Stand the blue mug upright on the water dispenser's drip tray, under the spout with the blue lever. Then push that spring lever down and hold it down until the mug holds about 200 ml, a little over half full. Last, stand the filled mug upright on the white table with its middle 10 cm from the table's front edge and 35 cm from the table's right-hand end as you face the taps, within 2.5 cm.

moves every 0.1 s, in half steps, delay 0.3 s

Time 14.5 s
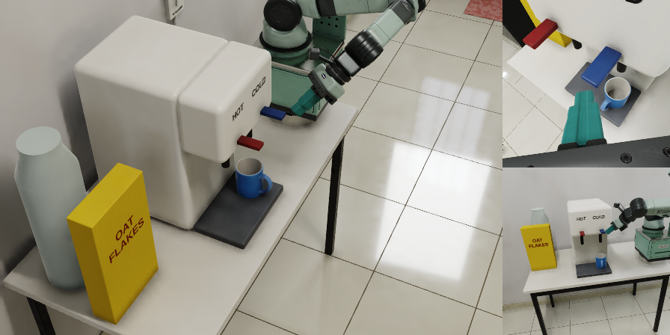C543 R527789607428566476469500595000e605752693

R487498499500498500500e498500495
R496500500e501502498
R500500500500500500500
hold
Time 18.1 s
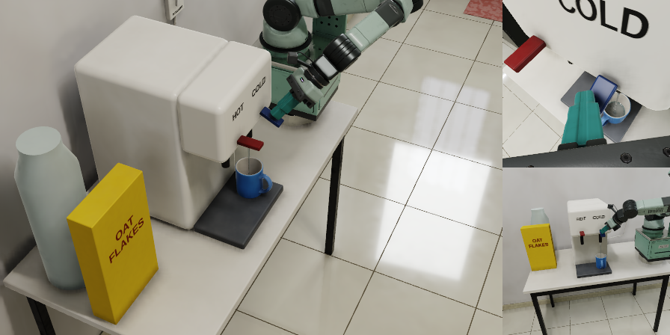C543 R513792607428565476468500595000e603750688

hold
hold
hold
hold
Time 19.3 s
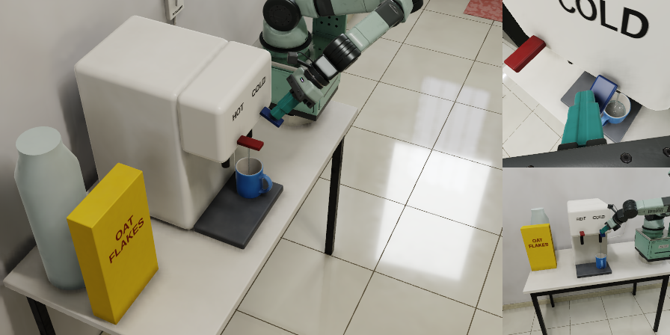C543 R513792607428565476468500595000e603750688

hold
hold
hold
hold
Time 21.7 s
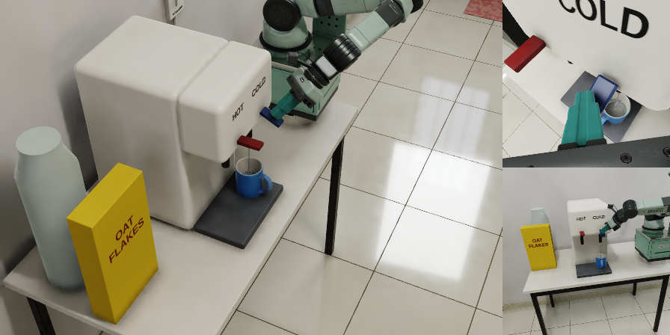C543 R514792607428565476468500595000e603750688

hold
hold
hold
hold
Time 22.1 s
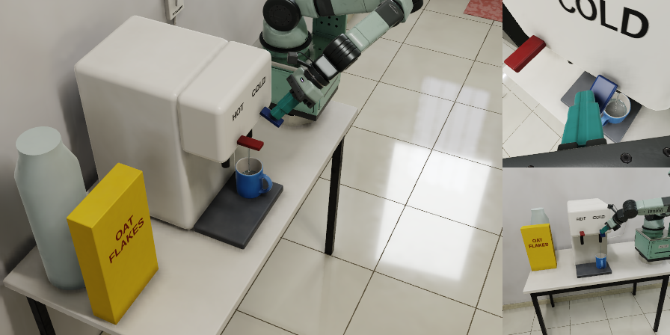C543 R514792607428565476468500595000e603750688

hold
hold
hold
hold
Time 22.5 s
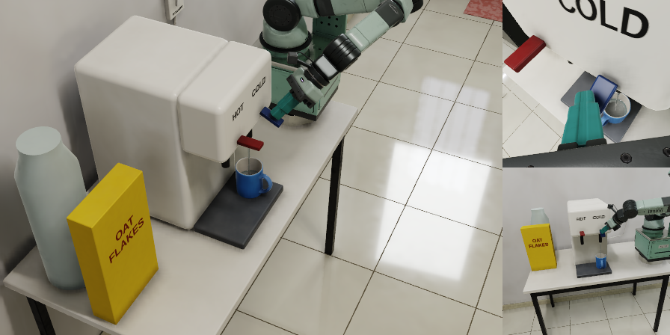C543 R514792607428565476468500595000e603750688

hold
hold
hold
R502502501
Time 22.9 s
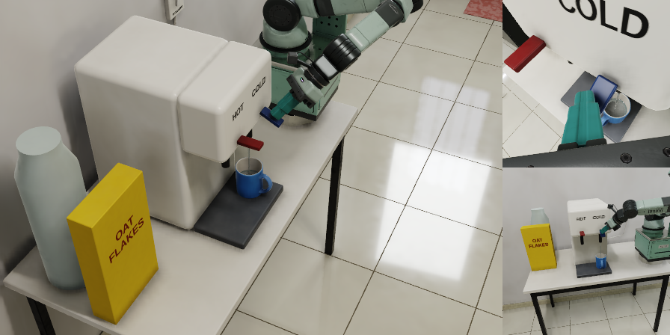C543 R514792607428565476468500595000e603750688

R502492501
R502480501e497494501
R500482500
hold
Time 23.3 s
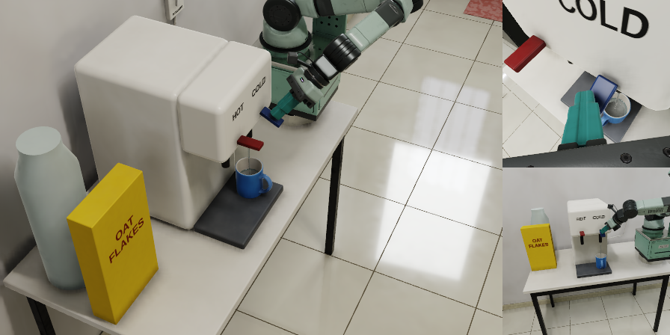C543 R514792607428565476468500595000e603750688

hold
hold
hold
R512508495499502502500
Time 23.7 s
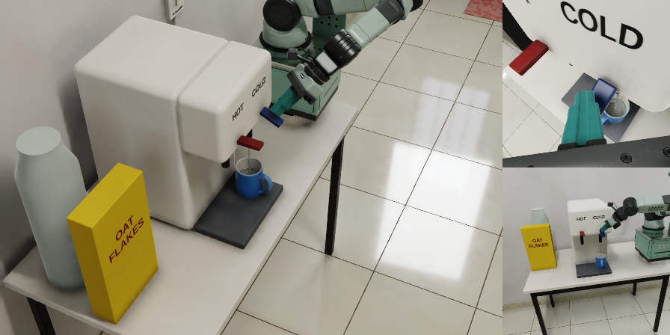C543 R514789607428566476468500595000e602749688

R527518492498504503500
R547534490497508510500
R558552487497512514500e528598504
R532566495496518519500e522616494
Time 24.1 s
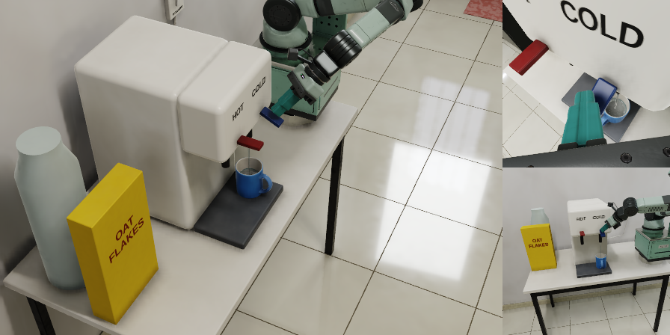C543 R514789607428566476468500595000e603750688

R497570505495520520500e509612489
R468544516496514516500
R453510522498508508500
R472478514
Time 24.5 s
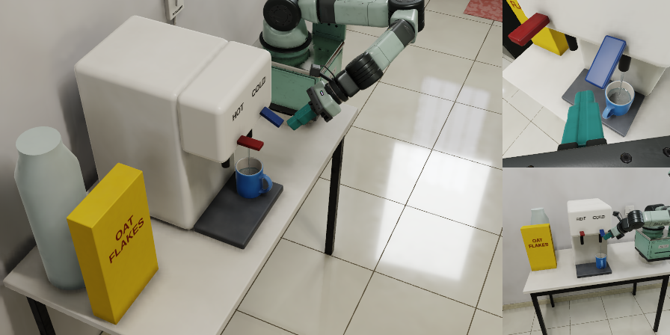C543 R524800605420557482478500597000e608769689

R496460503
R506456497e498484499
R500462500e499490497
R495478502
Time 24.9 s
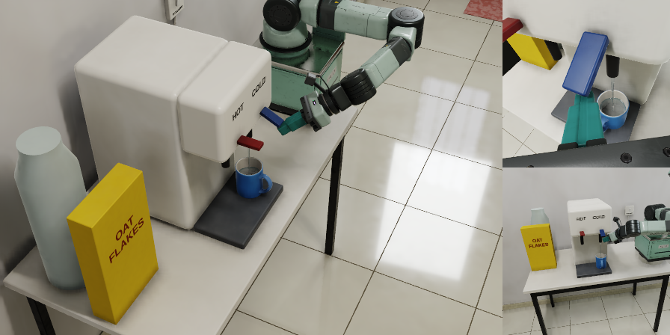C543 R517804609415550487485500599000e608777687

hold
R494492503499502502500
hold
hold
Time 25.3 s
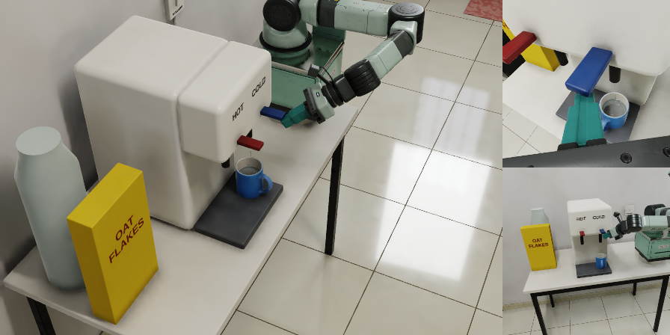C543 R519798608415551486484500599000e608774687

R492504507500504500500
R490518510501508498540
R486542513500510496540
R487566515499510493540e497524489
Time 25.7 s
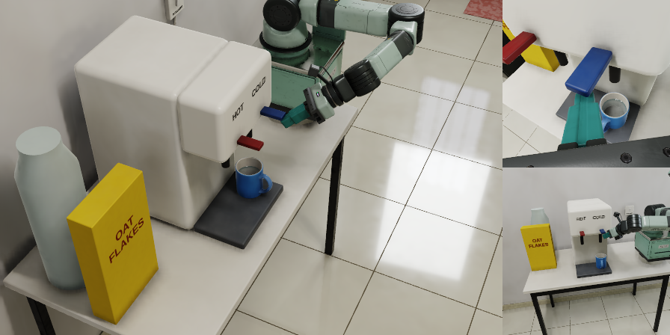C543 R519798608415551487485500599000e608774687

R480586519502510492540e495534488
R474598522502510492540e493536487
R471602523499508493540e493538487
R469600522499506493536e492538489
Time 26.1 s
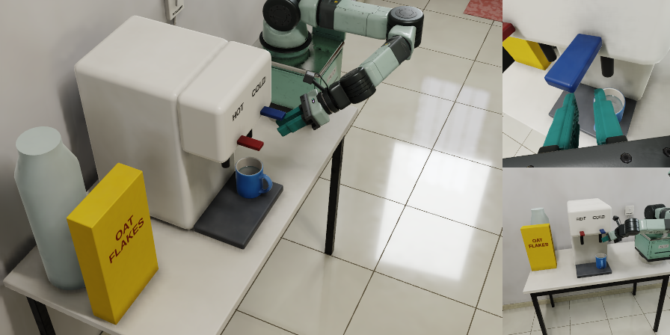C543 R516807610416553492491501600029e607777685

R470590520e491534488
R474574518500502496500e492530489
R481550513e495522493
R490528506e496512495
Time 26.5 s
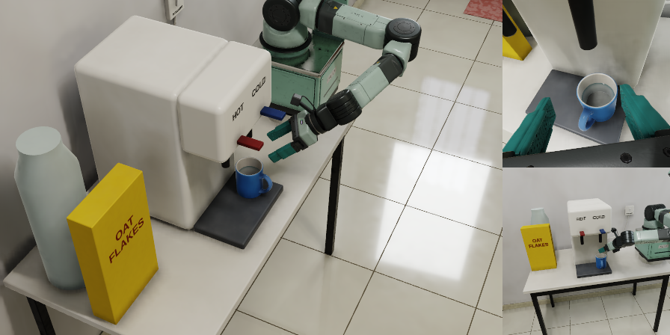C543 R510828615418557498497500600087e605786682

R496514503e499504497
hold
hold
R491504500
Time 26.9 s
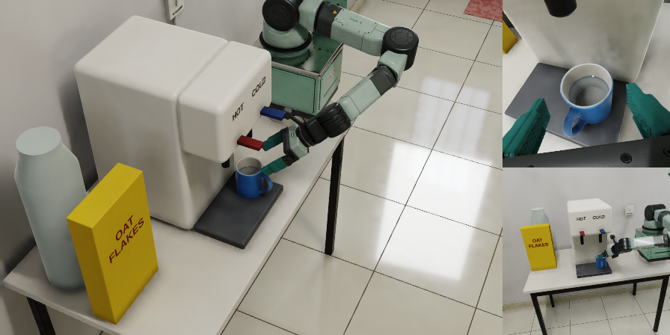C543 R506840618419559498498500600094e604791681

R481510501
R467520502
R458528501
R459530500
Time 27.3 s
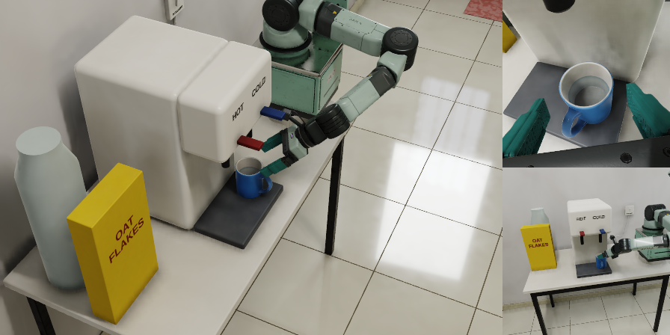C543 R506841618419559498498500600094e604791680

R463528500e483518477
R470522499
R482514499
R491508500
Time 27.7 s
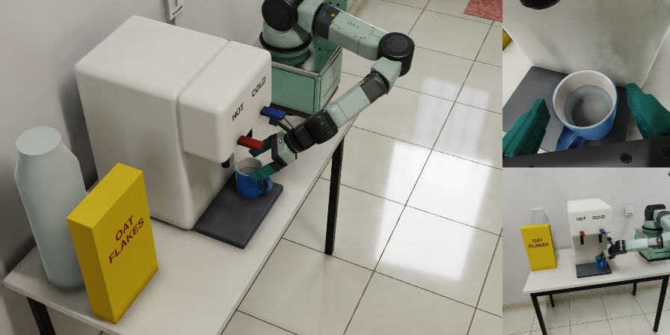C543 R497846618419559498498500600094e600792675

hold
hold
R500500500500500500460
R500500500500500500460
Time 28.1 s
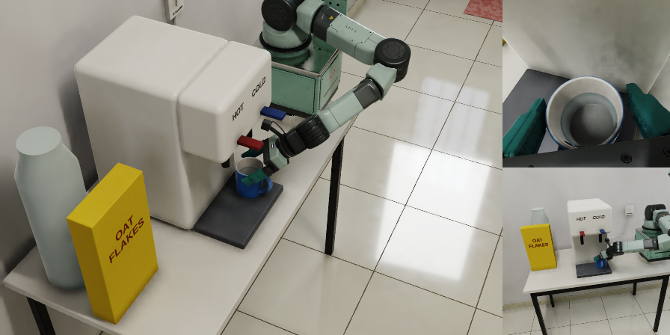C543 R492850618419559498498500600094e598794672

R500500500500500500460
R500500500500500500460
R500500500500500500490
R500500500500500500490
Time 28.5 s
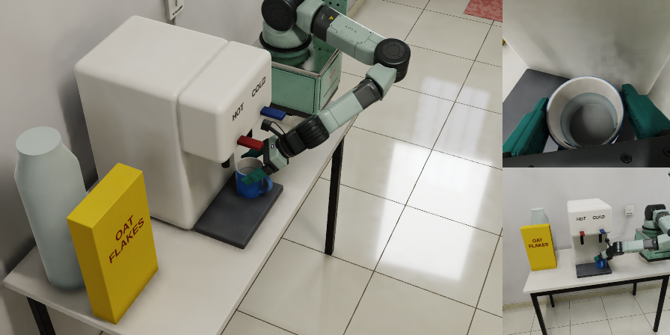C543 R492850618419559498498500600079e598794672

R500500500500500500490
hold
hold
hold
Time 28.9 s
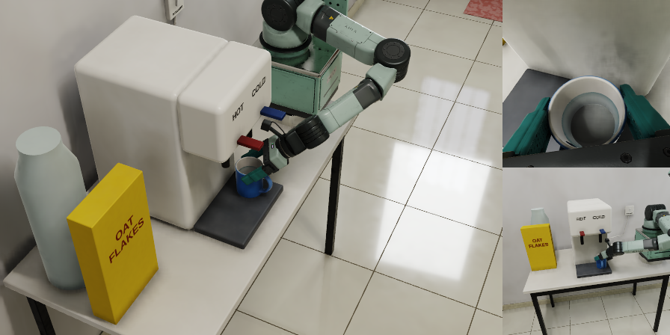C543 R492850618419559498498500600079e598794672

hold
R500496500
R504490500
R512480500
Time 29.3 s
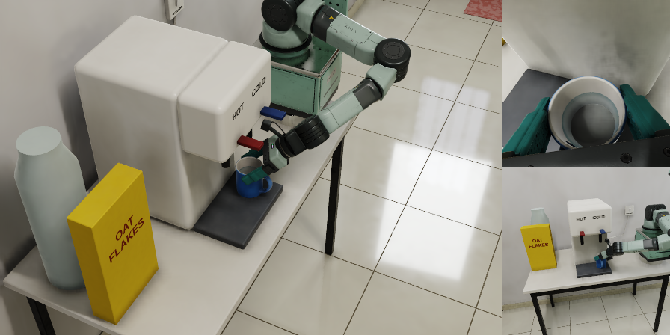C543 R492850618419559498498500600079e598794672

R519476499
R518480501
R513486501
R509492500
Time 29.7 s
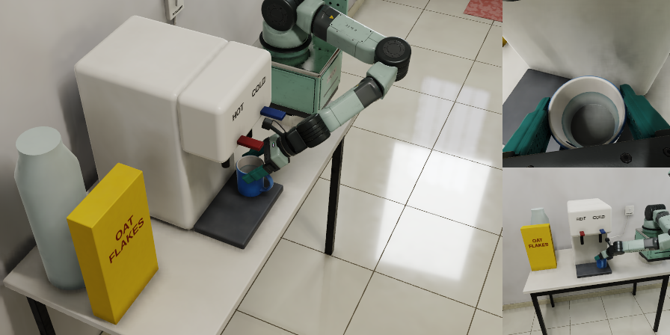C543 R493849618419559498498500600079e599793673

hold
hold
hold
R503498506500502500500
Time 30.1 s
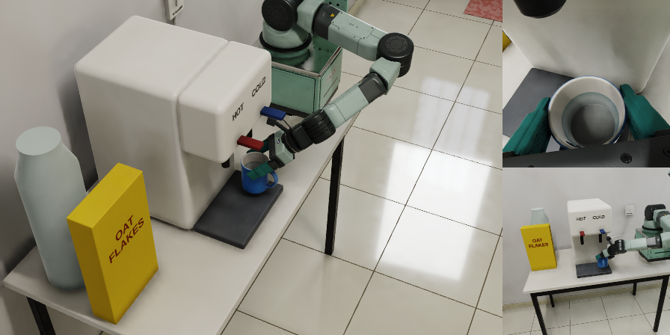C543 R496846618419559498498500600079e600792675

R510498515500506500500
R518498529499512502500e511514522
R527498543501516503500e516518529
R536500559502522501500e519514536
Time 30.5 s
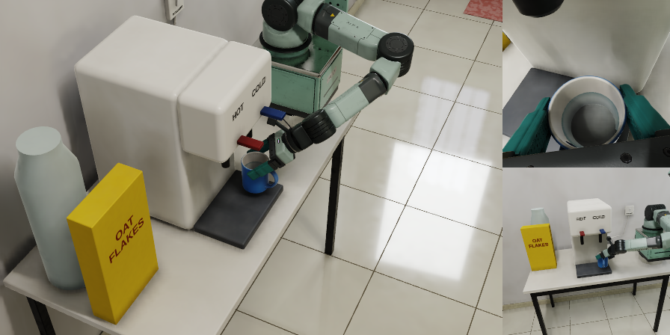C543 R497846619419559499499500600079e600792675

R543500570500528500500e520508539
R546500577500532500500e520506541
R549502580500534500500e519504540
R551506581500534500500e517502539
